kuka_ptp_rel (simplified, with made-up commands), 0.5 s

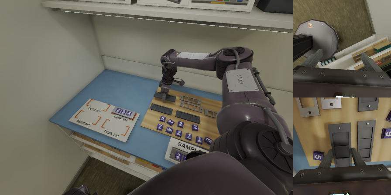R joints 97 59 -118 69 -70 12 66, 517 -474 65, 0 1 -100, -57 82 0, 51. L joints -33 9 -19 138 -39 -106 -27, 240 121 30, 7 10 -99, 99 7 7, 110. Torso joints 709. Base. Head -34 46. Camera 120 -48 641, 57 -39 -72, -57 -82 0

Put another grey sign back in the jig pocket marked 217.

R: PTP_REL {A1 -0.09, A2 -0.58, A3 0.03, A4 -0.20, A5 -0.16, A6 -0.03, A7 0.35}
R: GRIP(41.6)
L: PTP_REL {A1 -0.11, A2 -0.56, A3 0.87, A4 -0.20, A5 0.25, A6 0.31, A7 -1.23}
SET_base({forward 19.6, left 19.4, turn_left -2.02})
